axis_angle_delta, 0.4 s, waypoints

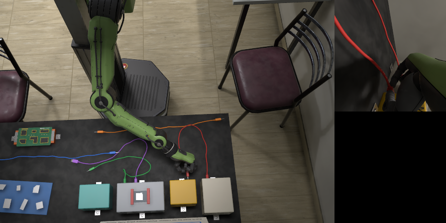R 427 -616 32, 19 -69 -70, 97 22 4, 0, tips 18 36 106, 19 58 108, 7 45 63, -10 43 55. Base. Camera 399 -901 1471, -6 37 -93, 99 12 -2

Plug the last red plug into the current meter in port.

position: 0.2 -1.1 0.0; rotation: -0.56 0.43 -0.71 1.9; gripper: 0.0; thumb: 0.1 0.9 -0.5; index: 0.1 -0.8 -0.5; middle: 0.0 0.0 0.0; ring: 0.0 0.0 0.0
base: 0.0 0.0 0.0
